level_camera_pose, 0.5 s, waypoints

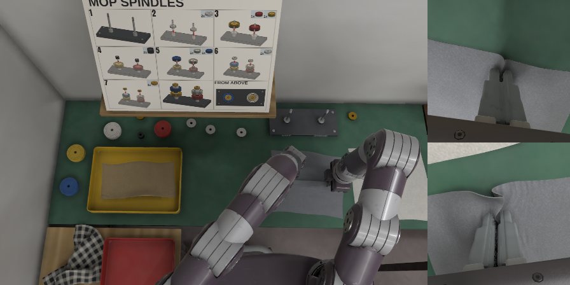R 388 1274 293, 0 100 1, -7 1 -100, 7. L 213 1274 307, 0 100 0, 6 0 100, 2. Base. Camera 1287, 0 95 32, 100 1 0
R597818323500600501493501400007 L553818327500600500506500600002 B500500500

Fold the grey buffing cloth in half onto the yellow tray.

R597815323500600500493500400001 L553815327500600500507500600001
